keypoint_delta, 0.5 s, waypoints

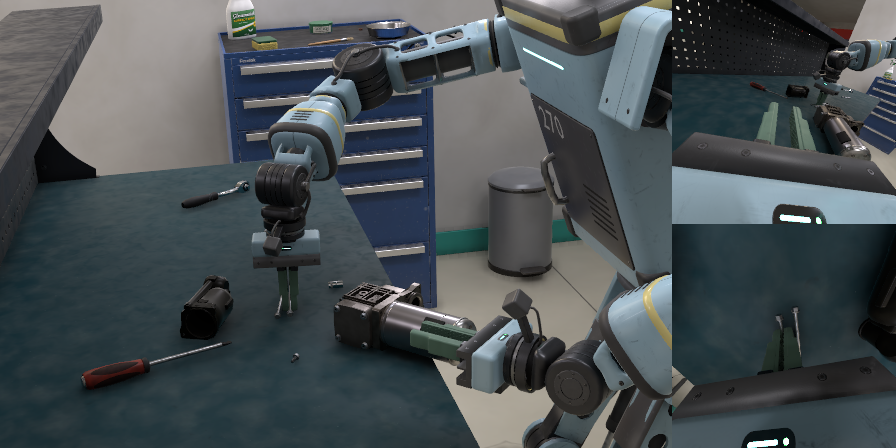R -114 683 1496, -1 100 -2, -100 -1 -4, 3. L 84 555 1098, -82 -1 57, 57 1 82, 18. Base. Camera 697, -2 34 94, 100 5 0

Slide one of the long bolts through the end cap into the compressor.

R513460493490500498499499495 L492495562501500503496500495 B500500500
